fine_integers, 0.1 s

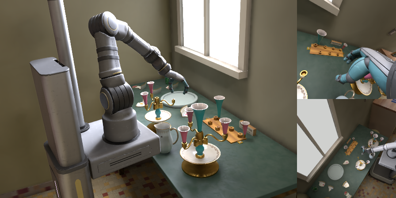R 426 136 244, 11 11 -99, 66 -75 -1, 46, tips 13 10 104, 20 68 106, 6 69 105. Base. Camera -328 -958 761, 44 81 -38, 86 -50 -7
42627,13603,24368,-28722,-10866,-2201,4606,1287,991,10445,1982,6848,10551,586,6864,10503,0,0,0

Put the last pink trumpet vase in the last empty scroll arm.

47484,9186,22786,-28457,-11639,-2290,4616,1295,914,10445,1979,6869,10551,578,6810,10500,-1,11,0
